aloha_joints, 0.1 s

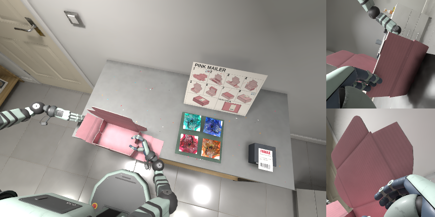R joints 31 35 76 59 -68 -38 -28, 423 -96 881, -2 100 0, 95 2 33, 32, tips 18 19 105, 18 63 105, 4 64 105, -8 65 102. L joints 87 47 20 67 -54 -50 -110, 474 266 902, 27 -44 -86, 15 90 -41, 81, tips 13 11 103, 17 -84 105, 4 -90 104, -11 -90 101. Torso joints 831. Base. Camera 291 -316 1819, 38 10 -92, 25 -97 0
[1.514, 0.827, 0.353, 1.164, -0.941, -0.869, -1.912, 1.00, 0.013, 0.011, 0.103, 0.017, -0.084, 0.105, 0.004, -0.090, 0.104, -0.011, -0.090, 0.101, 0.545, 0.608, 1.324, 1.027, -1.185, -0.656, -0.489, 0.40, 0.018, 0.019, 0.105, 0.018, 0.063, 0.105, 0.004, 0.064, 0.105, -0.008, 0.065, 0.102, 0.831, 0.000, 0.000, 0.000]

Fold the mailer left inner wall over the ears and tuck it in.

[1.584, 0.755, 0.323, 1.237, -0.892, -0.809, -1.922, 0.86, 0.013, 0.001, 0.104, 0.017, -0.079, 0.105, 0.004, -0.079, 0.105, -0.011, -0.082, 0.102, 0.537, 0.601, 1.336, 1.010, -1.181, -0.663, -0.473, 0.44, 0.013, 0.017, 0.104, 0.018, 0.063, 0.105, 0.003, 0.063, 0.105, -0.011, 0.065, 0.102, 0.831, 0.000, 0.000, 0.000]
